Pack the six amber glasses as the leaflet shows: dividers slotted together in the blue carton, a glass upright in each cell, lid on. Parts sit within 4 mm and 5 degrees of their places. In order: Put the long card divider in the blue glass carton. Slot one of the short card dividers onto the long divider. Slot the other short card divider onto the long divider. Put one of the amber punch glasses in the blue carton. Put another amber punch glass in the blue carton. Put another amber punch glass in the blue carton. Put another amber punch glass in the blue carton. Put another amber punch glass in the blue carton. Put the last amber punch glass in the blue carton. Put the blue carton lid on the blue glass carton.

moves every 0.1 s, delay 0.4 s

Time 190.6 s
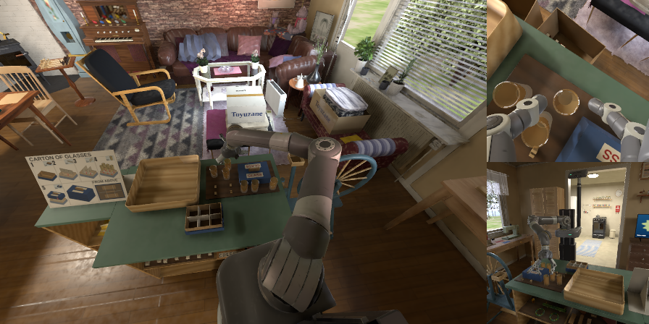C549 R473703430479592531579497562062t500457676i530625657m500541678r470625657e570616354

Rt500505499i500499500m500494499r500499501
Rt500503500i500503498m500497500r500501499
Rt500504500m500496500
Rt500504501m500497501
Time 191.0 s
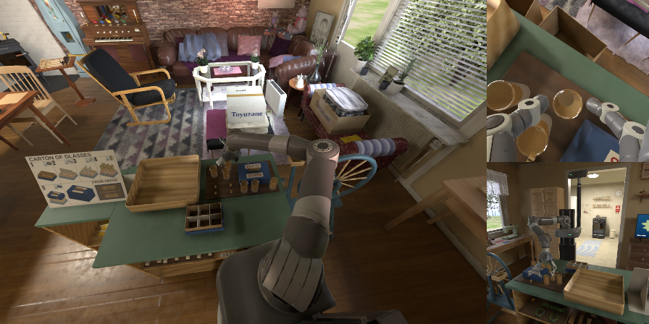C549 R473708430479592532579497562054t500460676i530623658m500537678r470623658e570618355

Rt500504501m500497501
Rt500504500m500496500
Rt500501500m500499500
Rt500504499i500499501m500493498r500500499
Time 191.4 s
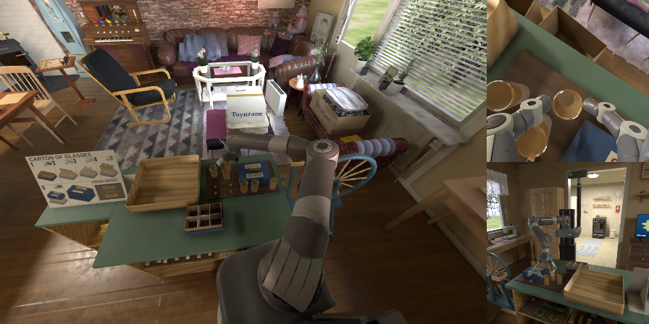C549 R473708430479592532579497562045t500464675i530626656m500532677r470623659e569618355

Rt500508498i500495504m500488497r500496503
Rt500510497i500491507m500485495r500493506
R500495498i500492506m500486496r500493505
R500488498t500510497i500492506m500485496r500495504e496502502
R500478499i500492505r500495503
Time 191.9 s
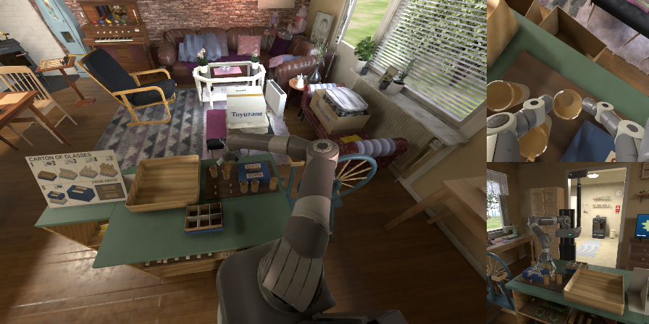C549 R473708430479592532579497562041t500466676i530624658m500531678r470622659e570618355

R500470498i500492505r500493504
R498467496i500492505
R496469493500501500500i500492505r500493504e494486501
R494472488500504500500i500492505r500493504e493486501
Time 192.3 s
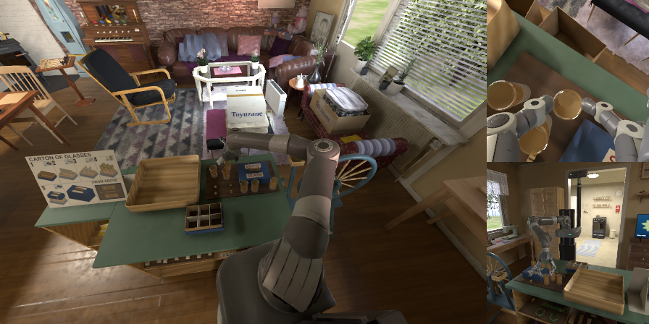C549 R473705430478592531579497562039t500467676i530613666m500529678r470612667e570616354

R491475481500506500500i500492504r500493504
R487478474500509500500
R484482469500512500500
R481486463500514499500i500497501e476473502
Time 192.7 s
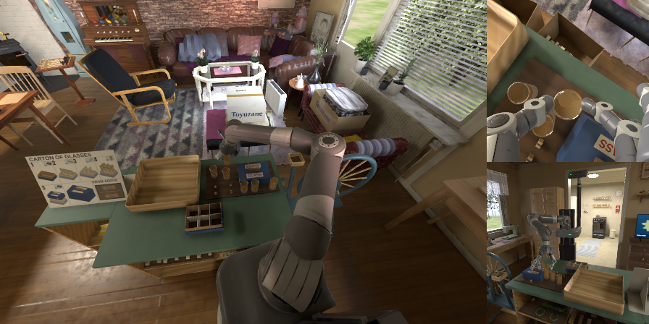C549 R473692429479592532579497561039t500468675i530604672m500530678r470605671e571609353

R478489458500515499500e470473503
R476492455499516500500e465472502
R475495454499517500500e461473502
R476498453500517499500e457477502
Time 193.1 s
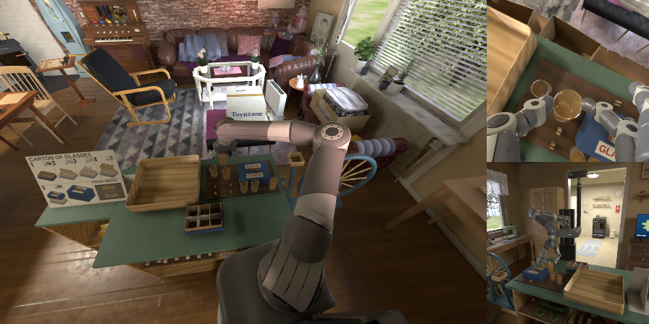C549 R468683419483592535587498549039t500468675i530597675m500530678r470599675e568596351

R476499453500517499500
R475500453499517500500
R475501454499516500500e451486498
R476502454500516499500e451490498
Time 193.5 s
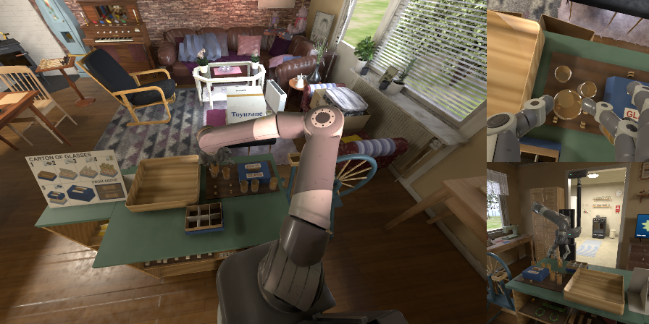C549 R458679399492592538597498526039t500468675i530594676m500530678r470598675e555581350

R476504454500517500500e450493496
R476507454499517500500e450497494
R477509456499515499500e452501494
R480512462500512500500e458507497
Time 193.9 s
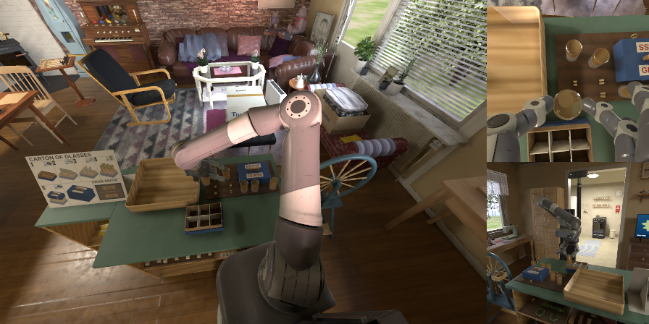C549 R448679379502592538600498500039t500468675i530594676m500530678r470598675e535569347

R484516469500509500500e466511501
R490519478e475515504
R493519486500501500500e484517507
R497516493
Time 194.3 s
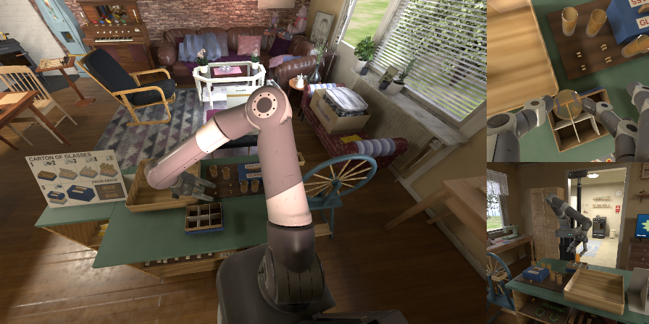C549 R436682357513592536596497472039t500468675i530594676m500530678r470598675e509565342

R499511497
hold
R501501499
hold
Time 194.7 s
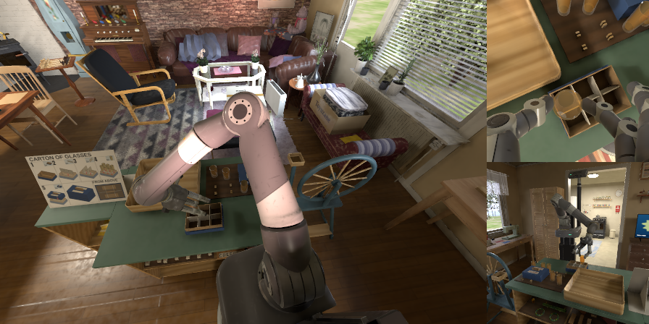C549 R432689349516592536594497466039t500468675i530594676m500530678r470598675e501569342

hold
R500506499500501500500
R500513499
R500520498
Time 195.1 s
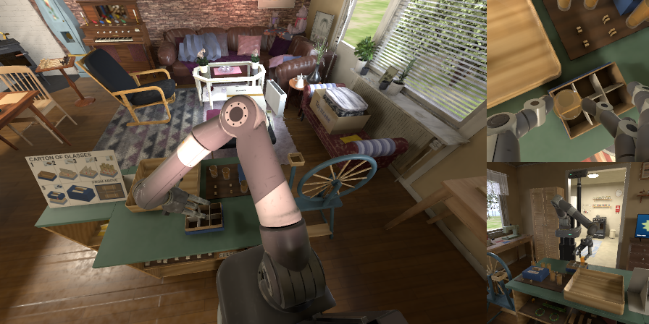C549 R432692348516592535594497466039t500468675i530594676m500530678r470598675e500570343

R500525498e494522511
R500525498e494524512
R501523499
R500518499
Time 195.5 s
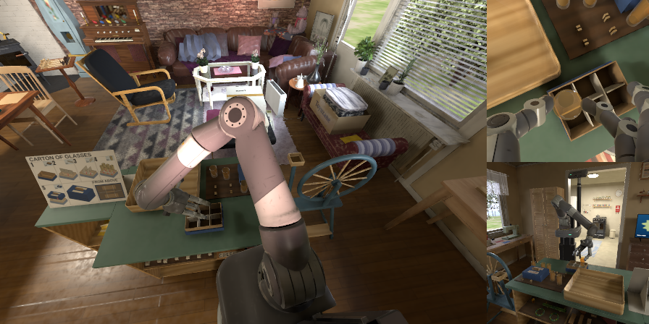C549 R432695349516592535594497465039t500468675i530594676m500530678r470598675e499572343

R500512498
R500508498
R500505499
R500503499
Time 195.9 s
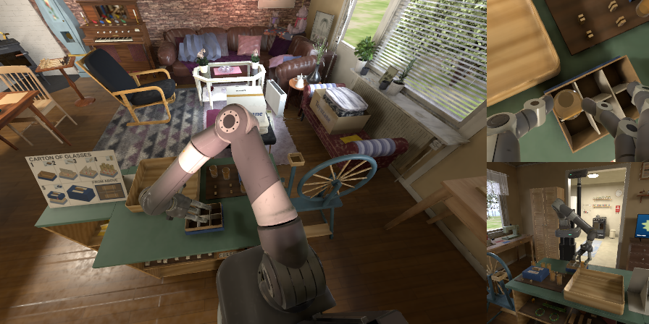C549 R432706348516592535594497465039t500468675i530594676m500530678r470598675e495579346

Rt500507499m500488497r500499500
Rt500502499m500496499
R500500499t500499500m500501500r500501500
Rt500498500m500502500r500501500
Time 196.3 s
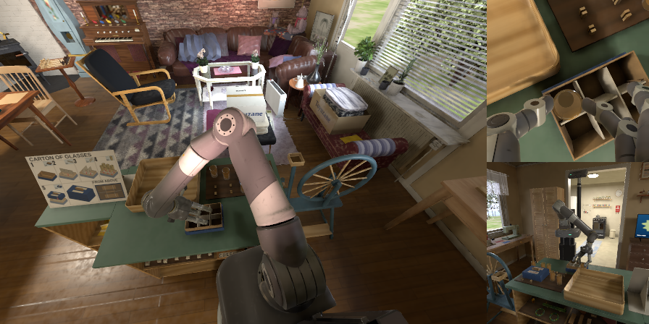C549 R432710348516592535594497466039t500468675i530594676m500530678r470598675e493582347

Rt500497500m500503500
Rt500496500m500504500
Rt500493500i500514493m500506500r500513492
Rt500495500i500520489m500505500r500515491
Ri500522486r500515490
Ri500516489r500513490
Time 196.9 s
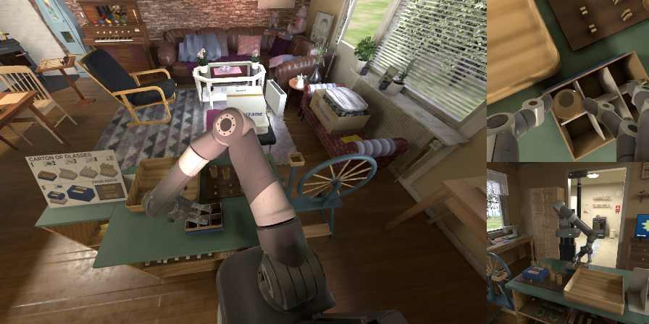C549 R432710348516592535594497466045t500465676i530594676m500533678r470598675e493582347

Ri500511492m500501500r500511491
Ri500506495r500509493
hold
Ri500502498
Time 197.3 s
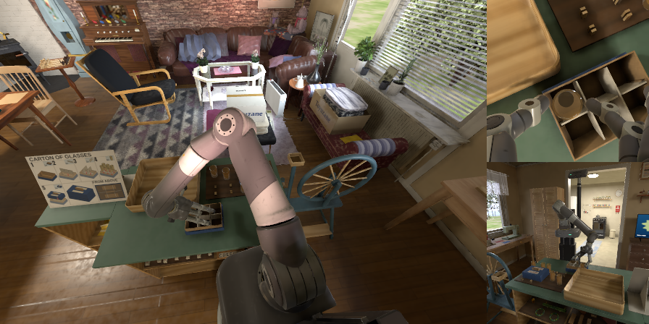C549 R432710348516592535594497466055t500460676i530618662m500538678r470616664e493582347

hold
R501499499
R501494499
R501487499t500497500m500503500
R505481501e512492500
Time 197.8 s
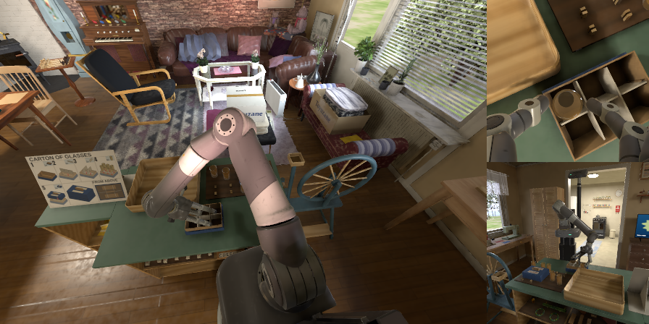C549 R432710348516592535594497466056t500459676i530624657m500538678r470625657e493582347

R511479505501501500500e517489500
R522481512504503499500e518487499
R531485517506504497500e518486498
R539490521508505496500e516488497
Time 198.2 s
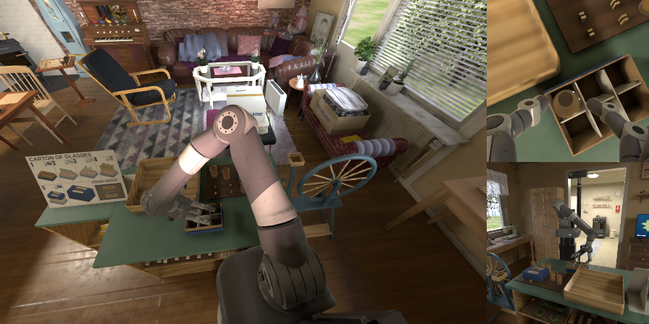C549 R433705349516592535594497466058t500458676i530625657m500540678r470625657e495579346

R543494523509506495500e514490497
R544497524510507495500e511494499
R545499525510508495500e509497501
R545500525510507494500e507500502
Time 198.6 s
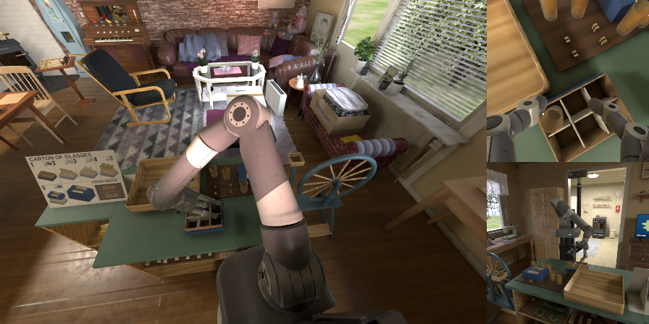C549 R444697355519589541592498461061t500457675i530625657m500541678r470625657e502571344

R545501525510507494500e506503503
R545502525510507494500e505505505
R544503525509507494500e504507507
R543504524508506494500e505510509
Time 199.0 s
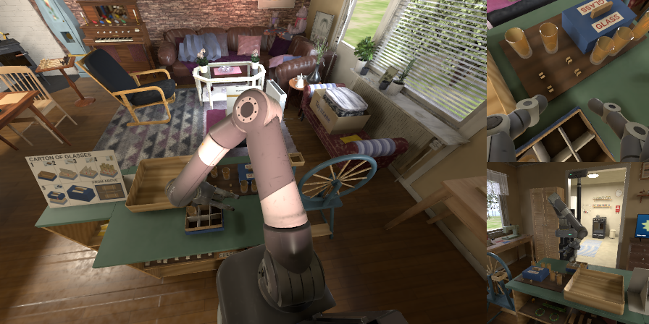C549 R464696368530581550587498451061t500457675i530625657m500541678r470625657e508566342

R541505523508505494500e506512510
R534507518505504496500e508513510
R524508513502502498500e510512510
R513509507e506512509
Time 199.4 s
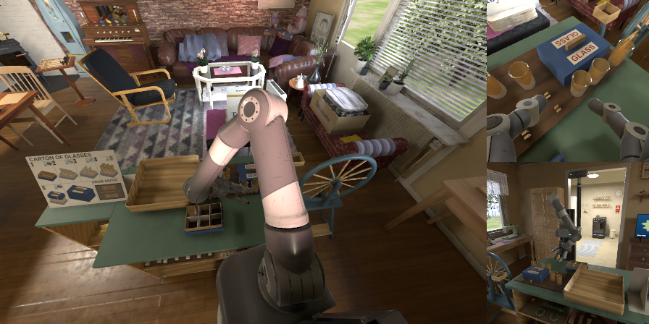C549 R484697380542570557582498442061t500457675i530625657m500541678r470625657e511566343

R505509502e501513508
R500506499
hold
hold
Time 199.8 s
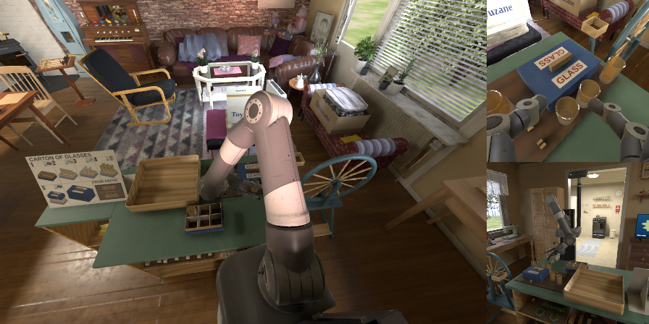C549 R498699388548565559579498438061t500457675i530625657m500541678r470625657e515569346

hold
R500506499
R500512499
R500515499
R499515498t500504500m500496500
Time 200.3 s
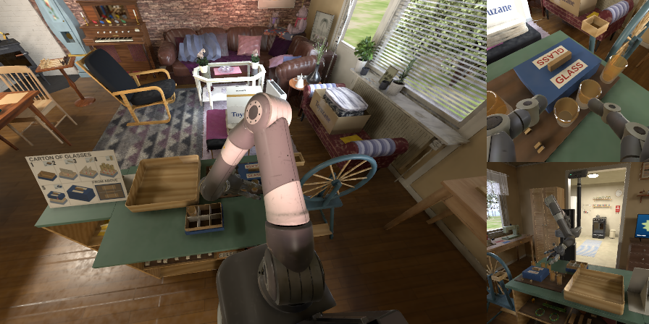C549 R498701388548565559579498438061t500457675i530625657m500541678r470625657e515570347

R499512498501500500500t500502500i500499501
R500509498t500503500i500501500m500497500e500514508
Rt500503500i500499501m500496499
Rt500507499i500496504m500490498r500497503
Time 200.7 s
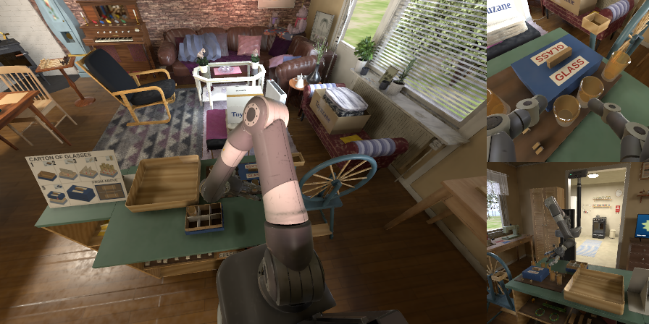C549 R498705388548565559579498438061t500457675i530625657m500541678r470625657e514574349

R500501499t500501500i500499500m500498500r500500499
Rt500504500i500499500m500494500r500498501
Rt500504501i500503497m500497501r500502498
hold
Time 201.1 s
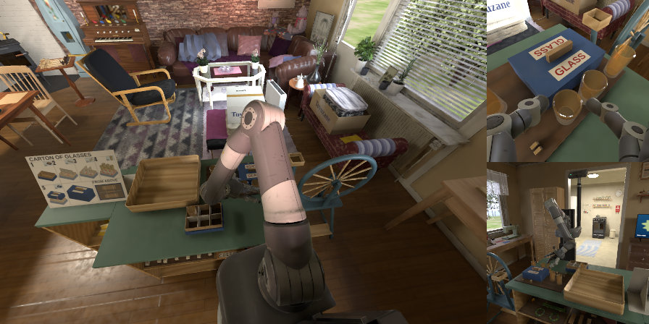C549 R498709388548564560579498438053t500460676i530624658m500536677r470624657e513578351

Rt500504500m500496500r500506495
Rt500501500m500498500
Rt500505499i500496503m500492498r500501499
Rt500508498i500493506m500487496r500495504
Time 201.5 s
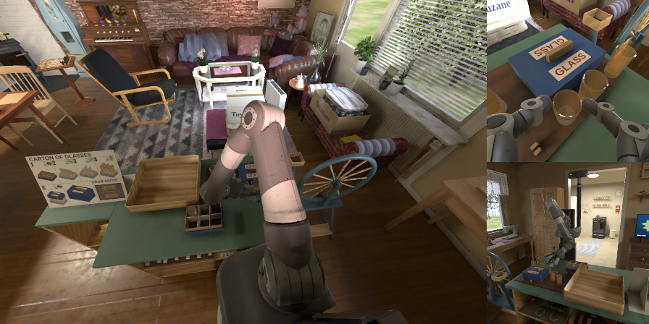C549 R498709388548564560579498438043t500464676i530622659m500530677r470619662e513578351

Rt500509497i500492506m500485495r500491507
R500497499t500511497i500492506m500485496r500491507
R500492499i500492506r500495504
R499485497i500492505r500498501
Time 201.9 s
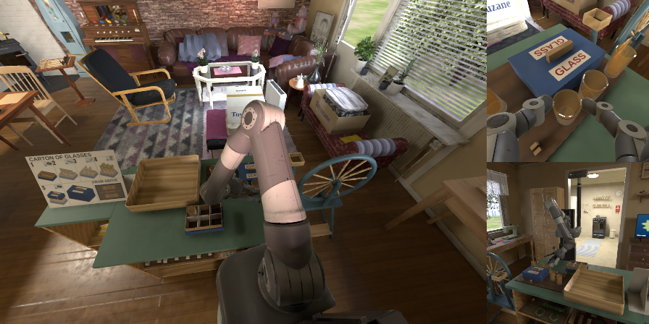C549 R498709388548564560579498438041t500466676i530623658m500530678r470623658e513578351

R497476496500499500500t500510498i500492505r500499500
R494472492500497500500i500492505r500499501e507481489
R489472487500494500500i500492504r500495503e505481488
R484475482500492500500i500492504r500494503e499483487
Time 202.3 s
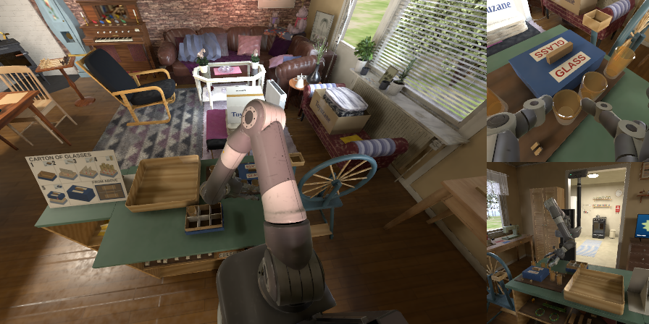C549 R498708388548564560579498439038t500467676i530614665m500528678r470610669e513576350

R477479476500490500500i500493504r500497502e494486487
R472484471500489500500r500497502e489490489
R469488468500489499500i500495503r500496502e484494491
R467490466500488499500r500499500e481497492
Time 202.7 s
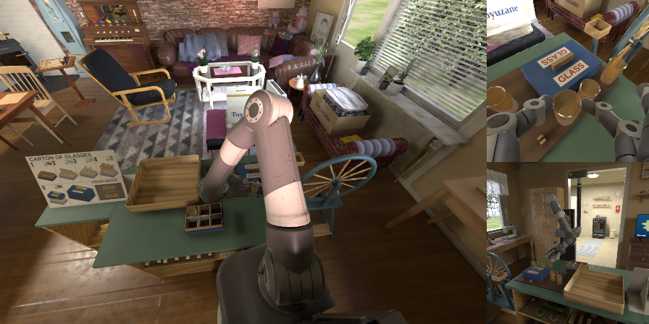C549 R495696385545564562582498443038t500467676i530604671m500529678r470608670e515566344

R465492465500487500500r500499500e481498492
R466494465500488500500r500498501e480500493
R468497467500489500500e480503495
R472500472500492500500r500496502e481505498
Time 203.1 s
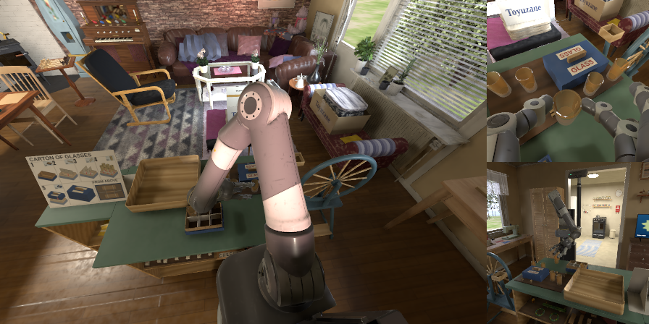C549 R483688373534565568590498457038t500467676i530597675m500529678r470602674e510559337

R478503477500495500500e482508501
R486506485e487510504
R494508493
R498507497
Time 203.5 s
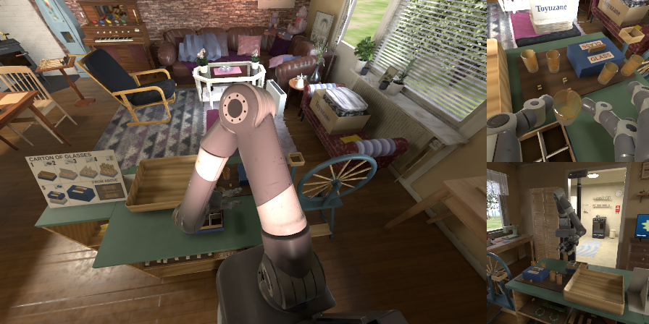C549 R468685359520564574597498475038t500467676i530595676m500529678r470600675e500557331

hold
hold
R501501499
hold
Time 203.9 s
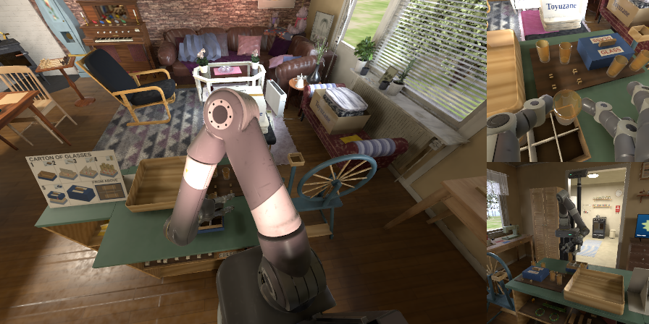C549 R462687352517564575598498479038t500467676i530595676m500529678r470597676e493560330

R500504498
R500508498501500501500
R501515498
R501522498e491523515
